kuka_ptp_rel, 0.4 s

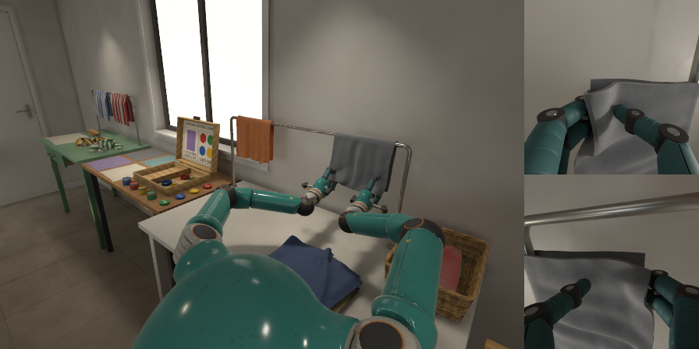R joints 129 27 -108 71 -2 -74 -58, 782 35 261, 96 0 26, 26 1 -96, 50, tips 0 -34 145, 12 33 146, -12 34 146. L joints 101 64 -75 93 -26 -57 -70, 785 217 258, 96 2 26, -26 -2 96, 5, tips 0 11 142, 12 -12 144, -12 -11 144. Torso joints 359. Base. Camera -261 -289 695, 70 61 -36, 66 -76 0

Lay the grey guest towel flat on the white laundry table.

R: PTP_REL {A1 -0.53, A2 -0.53, A3 -0.06, A4 -0.93, A5 -0.33, A6 0.25, A7 0.27}
R: GRIP(44.2)
R: SET_thumb({thumb_x 0.0, thumb_y 4.3, thumb_z -0.2})
R: SET_index({index_x 0.0, index_y -3.3, index_z -0.2})
R: SET_middle({middle_x 0.0, middle_y -4.2, middle_z -0.2})
L: PTP_REL {A1 -0.42, A2 -0.24, A3 -0.02, A4 -0.35, A5 -0.59, A6 0.04, A7 0.43}
L: GRIP(0.0)
L: SET_thumb({thumb_x 0.0, thumb_y -10.4, thumb_z -5.0})
L: SET_index({index_x 0.0, index_y 9.4, index_z -3.7})
L: SET_middle({middle_x 0.0, middle_y 10.3, middle_z -4.2})
